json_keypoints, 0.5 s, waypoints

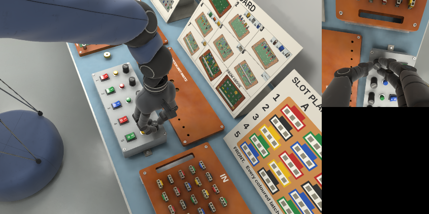R 602 -692 77, 0 1 -100, -100 4 0, 9, tips 0 -16 176, 15 17 178, -15 15 178. Base. Camera 393 -1055 779, 30 48 -83, 85 -52 1
{"arm": {"points": [602.0, -692.8, 197.5, 617.0, -692.5, 77.5, 587.8, -691.4, 77.4], "thumb": [0.0, -15.5, 176.1], "index": [15.2, 17.4, 177.8], "middle": [-15.2, 15.1, 177.6]}, "base": [0.0, 0.0, 0.000]}

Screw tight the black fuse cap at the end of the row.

{"arm": {"points": [600.0, -695.4, 196.8, 604.9, -702.9, 76.8, 595.1, -685.4, 76.9], "thumb": [0.0, -5.5, 171.8], "index": [15.2, 9.9, 175.1], "middle": [-15.2, 8.2, 174.6]}, "base": [-0.1, 0.0, 0.000]}
